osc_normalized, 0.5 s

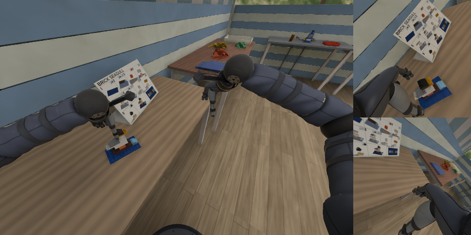R 548 -196 242, 0 0 -100, 100 0 0, 96, tips 15 -12 123, 21 106 124, 4 106 125, -13 107 122, -28 104 102. L 511 217 182, 1 0 -100, -85 -53 0, 83, tips 15 2 124, 24 -96 126, 6 -95 126, -10 -40 66, -21 -39 60. Base. Camera 134 -10 561, 74 -8 -67, -11 -99 0

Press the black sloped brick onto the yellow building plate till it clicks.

[0.000, 0.000, 0.000, 0.000, 0.000, 0.000, -1.00, 0.000, 0.000, 0.000, 0.000, 0.000, 0.000, 0.000, 0.000, 0.000, 0.000, 0.000, 0.000, 0.000, 0.000, 0.000, -0.428, 0.013, 0.112, 0.000, 0.000, 0.000, -0.73, 0.000, 0.000, 0.000, 0.000, 0.000, 0.000, 0.000, 0.000, 0.000, 0.000, 0.000, 0.000, 0.000, 0.000, 0.000, 0.000, 0.000, 0.000]
